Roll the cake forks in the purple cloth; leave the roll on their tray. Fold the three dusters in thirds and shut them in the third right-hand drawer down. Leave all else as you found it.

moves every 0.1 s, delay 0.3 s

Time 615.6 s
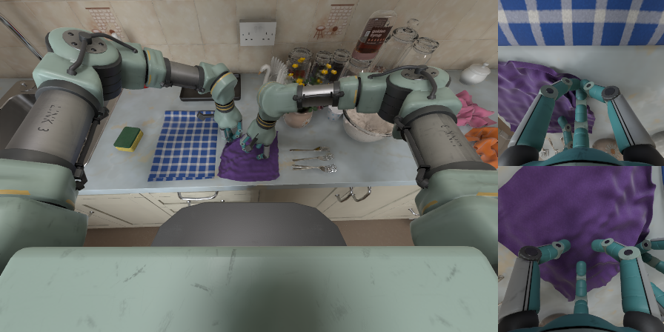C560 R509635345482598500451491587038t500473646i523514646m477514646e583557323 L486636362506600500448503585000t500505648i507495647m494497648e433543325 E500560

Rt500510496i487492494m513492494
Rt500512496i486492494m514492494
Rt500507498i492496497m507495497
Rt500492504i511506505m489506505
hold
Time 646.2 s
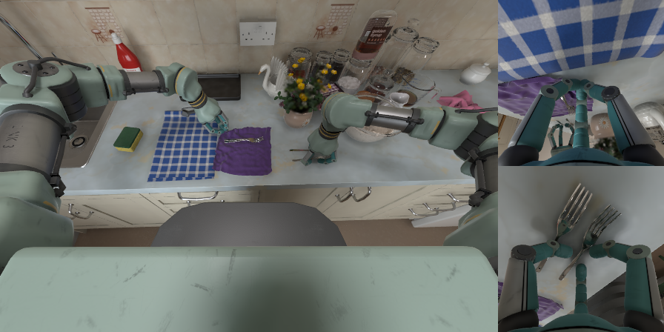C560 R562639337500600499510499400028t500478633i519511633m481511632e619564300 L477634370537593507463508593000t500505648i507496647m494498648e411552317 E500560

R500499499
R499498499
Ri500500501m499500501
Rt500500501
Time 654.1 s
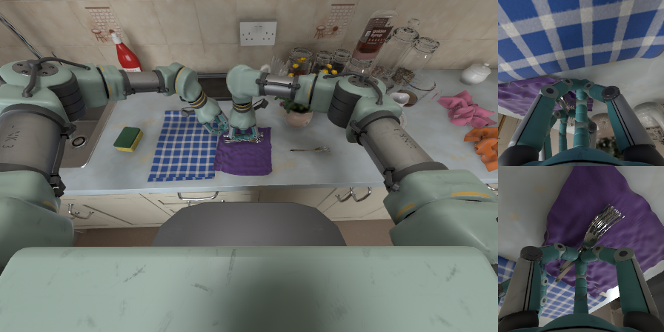C560 R498633358500600500509500400003t500487632i506505633m493504633e560563324 L477634370537593507463508593000t500505648i507496647m494498648e411552317 E500560

hold
hold
hold
R501499498
R501501498
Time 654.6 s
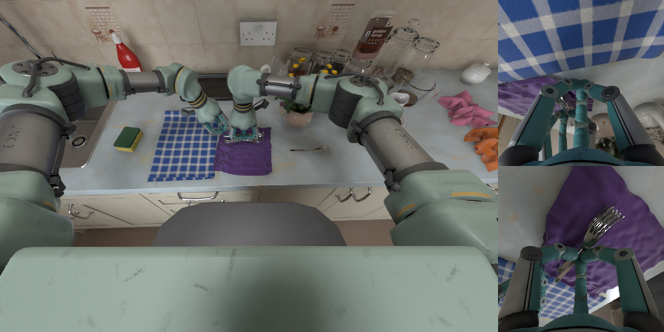C560 R499633358500600500509500400003t500487632i506505633m493504633e560563324 L477634370537593507463508593000t500505648i507496647m494498648e411552317 E500560

R501502497
R501503497t500504497i495496496m506498496
R501503496
R501503497
R501502497
R501502497
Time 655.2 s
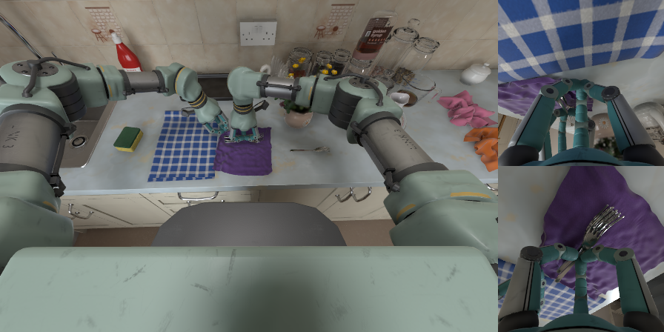C560 R499635357500600500509500400003t500487632i506505633m493504633e560564324 L477634370537593507463508593000t500505648i507496647m494498648e411552317 E500560

hold
hold
hold
Rt500503498i496497497m505499497
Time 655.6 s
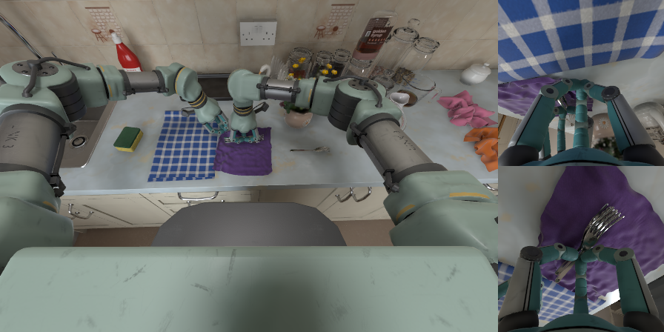C560 R499636357500600500509500400003t500487632i506505633m493504633e560565324 L477634370537593507463508593000t500505648i507496647m494498648e411552317 E500560

Rt500501499i499499499m502500499
Rt500499500i501500500m499500500
Rt500498500i502501500m498501500
Rt500497500i503502500m497501500
Rt500496500i504502500m496502500
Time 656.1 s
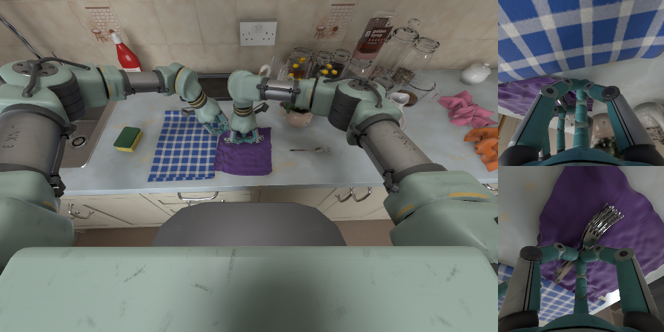C560 R499636357500600500509500400005t500485632i507505633m493505633e560565324 L477634370537593507463508593000t500505648i507496647m494498648e411552317 E500560

Rt500491500i511506500m489506500
Rt500495500
hold
Ri503501500
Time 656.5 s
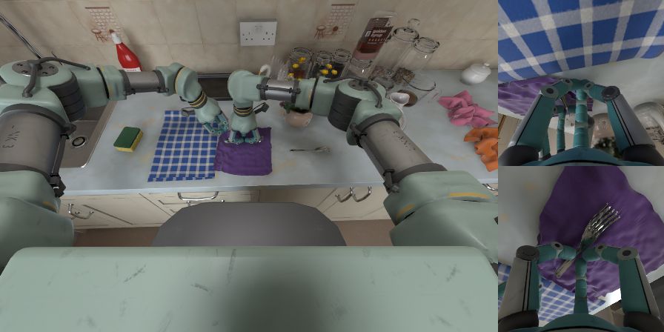C560 R499636357500600500509500400020t500478632i514509633m486508633e560565324 L477634370537593507463508593000t500505648i507496647m494498648e411552317 E500560

hold
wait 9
R501492499
R501485498500501500500
R505478496500504500500
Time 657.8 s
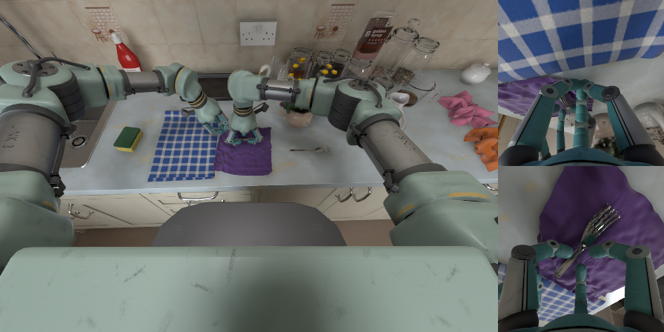C560 R499636357500600500509500400028t500478632i519511633m481511633e560565324 L477634370537593507463508593000t500505648i507496647m494498648e411552317 E500560

R511478494500509500500
R518483491500515500500
R523490489500520500500
R526495487500522500500
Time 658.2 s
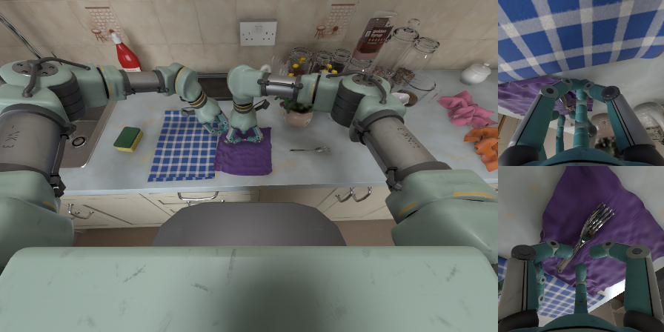C560 R500630356500600500505500400028t500478632i519511633m481511633e563560325 L477634370537593507463508593000t500505648i507496647m494498648e411552317 E500560

R527496487500523500500
R527496487499523500500
R527495487499523500500
R526496487499523500500
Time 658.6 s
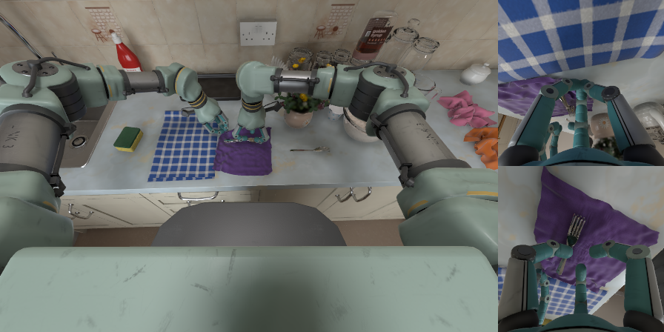C560 R508628353500600501480501402028t500478632i519511633m481511633e572557324 L477634370537593507463508593000t500505648i507496647m494498648e411552317 E500560

R525497488500523500500
R521497491500523500500
R517498495500523500500
R515498496500523500500
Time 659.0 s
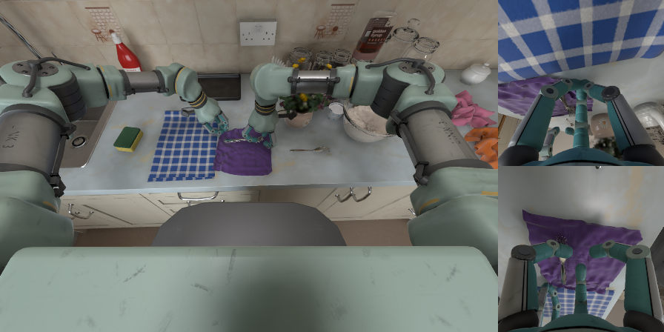C560 R517627349500600500454500411028t500478632i519511633m481511633e581554323 L477634370537593507463508593000t500505648i507496647m494498648e411552317 E500560

R514499496500523500500
R514498497500523500500
R514499497500523500500
R514499497500523500500
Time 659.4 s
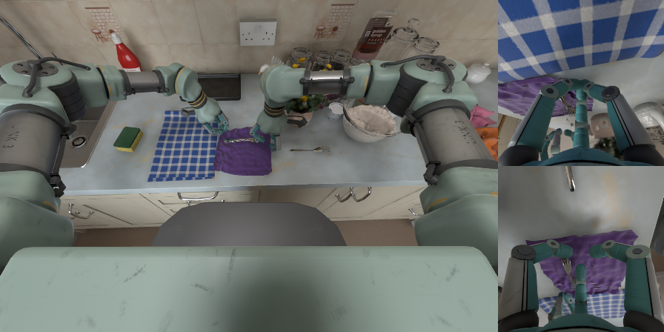C560 R523627347500600500428500430028t500478632i519511633m481511633e586552321 L477634370537593507463508593000t500505648i507496647m494498648e411552317 E500560

R514499496500523500500
R514499496500523500500
R514499496500523500500
R515498497500523500500
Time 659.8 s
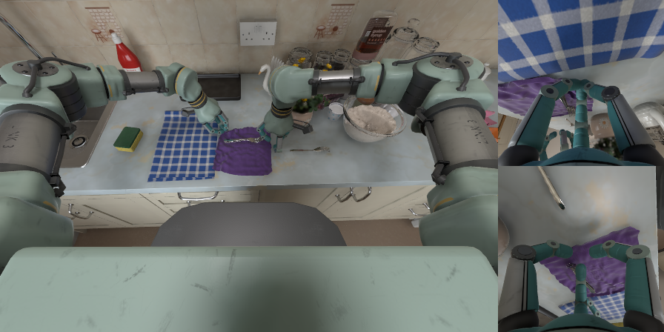C560 R528627346500600500412500453028t500478632i519511633m481511633e590550320 L477634370537593507463508593000t500505648i507496647m494498648e411552317 E500560

R514498497500523500500
R515499496500523500500
R514499496500523500500
R514499496500523500500
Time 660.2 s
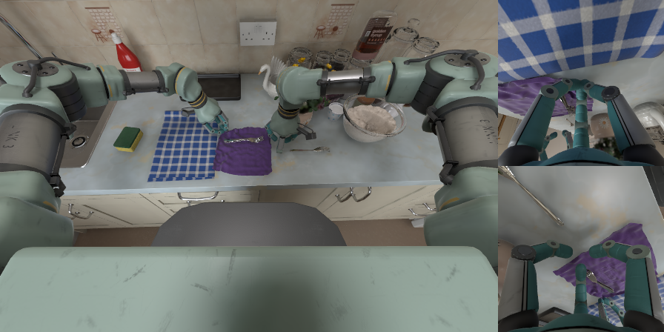C560 R532627346500600500403500475028t500478632i519511633m481511633e594548319 L477634370537593507463508593000t500505648i507496647m494498648e411552317 E500560

R514498497500523500500
R514499496500523500500
R514498497500523500500
R514500498500523500500
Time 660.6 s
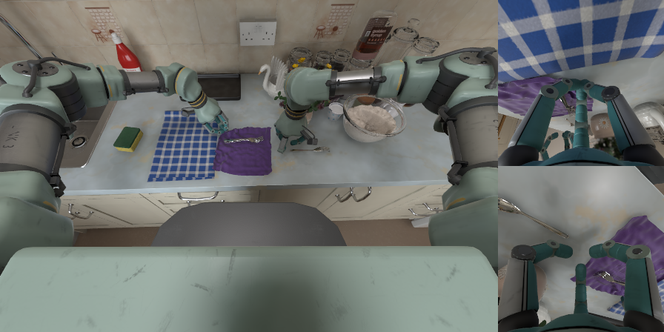C560 R537627345500600500400500503028t500478632i519511633m481511633e598546317 L477634370537593507463508593000t500505648i507496647m494498648e411552317 E500560

R514500500500523500500
R513501501500523500500
R513501502500524500500
R513501501500523500500
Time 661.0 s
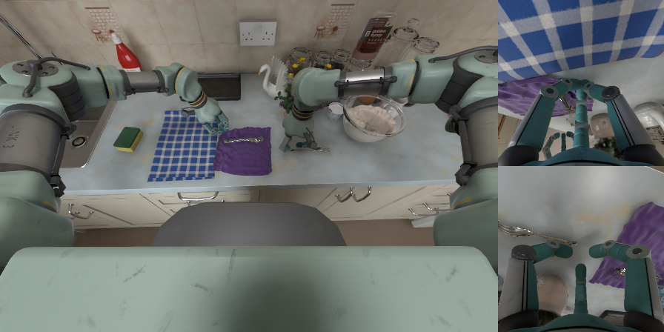C560 R542627345500600500405500531028t500478632i519511633m481511633e602545315 L477634370537593507463508593000t500505648i507496647m494498648e411552317 E500560

R514501501500523500500
R514501501500523500500
R514501502500523500500
R513502502500523500500
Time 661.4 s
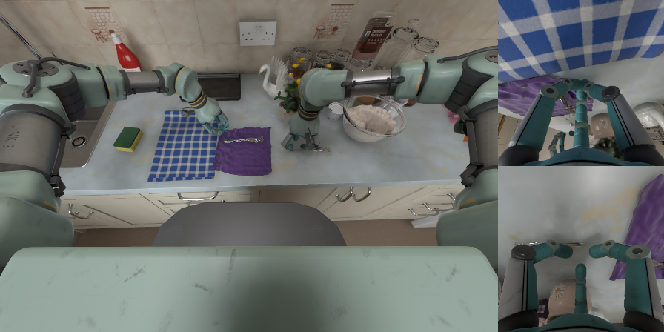C560 R547628346500600500419500559028t500478632i519511633m481511633e604544314 L477634370537593507463508593000t500505648i507496647m494498648e411552317 E500560

R513501502500523500500
R513501501500523500500
R513501501500523500500
R513501501500523500500
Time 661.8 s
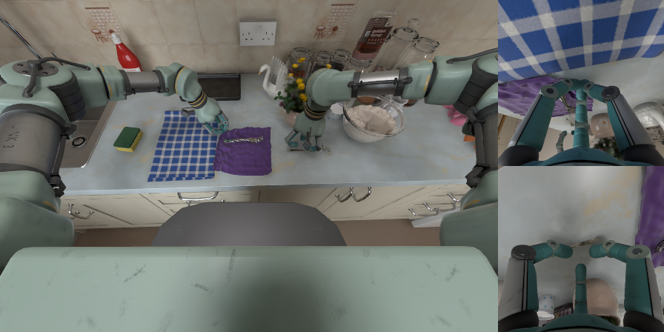C560 R551629347500600500436500577028t500478632i519511633m481511633e607543312 L477634370537593507463508593000t500505648i507496647m494498648e411552317 E500560

R513501502500523500500
R513501502500523500500
R513502502500523500500
R513504501500522500500
